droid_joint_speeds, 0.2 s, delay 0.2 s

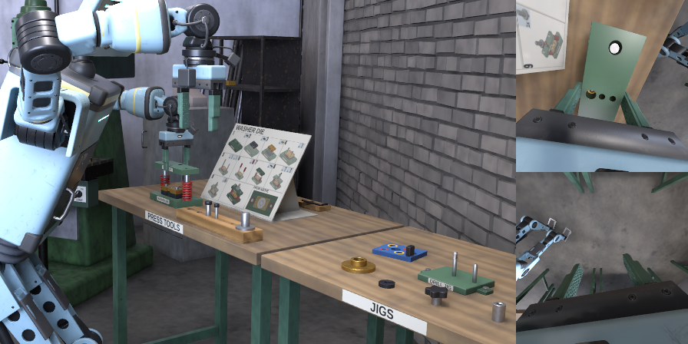R joints 12 125 26 93 124 -96 -30, 430 -454 369, 0 -1 -100, 73 -68 1, 74. L joints 100 99 -76 125 -89 88 151, 329 476 128, 0 0 -100, -83 -56 0, 68. Torso joints 423. Base. Camera 470 -1898 514, 6 98 -17, 100 -6 2

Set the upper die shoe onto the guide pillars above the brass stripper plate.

[0.00, 0.00, 0.00, 0.00, 0.00, 0.00, 0.00, 0.33, -0.05, -0.01, -0.04, 0.00, -0.04, -0.07, 0.01, 0.47, 0.000, 0.000, 0.000, 0.00]
